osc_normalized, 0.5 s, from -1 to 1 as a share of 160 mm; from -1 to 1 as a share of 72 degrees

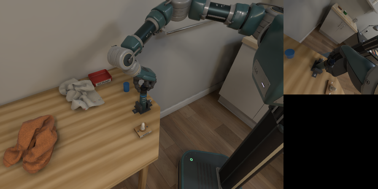R 493 -47 931, 0 1 -100, -79 -61 0, 24, tips 17 27 124, 24 66 125, 7 66 125, -10 41 57, -22 41 52. Base. Camera 435 525 1469, 8 -70 -71, -99 -15 4

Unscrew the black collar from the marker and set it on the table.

[-0.003, -0.007, 0.005, -0.001, -0.002, 0.826, 0.81, -0.013, -0.004, 0.001, 0.000, 0.000, 0.000, 0.000, 0.000, 0.000, 0.000, 0.006, -0.006, 0.000, 0.000, 0.000, 0.000, 0.000, 0.000]
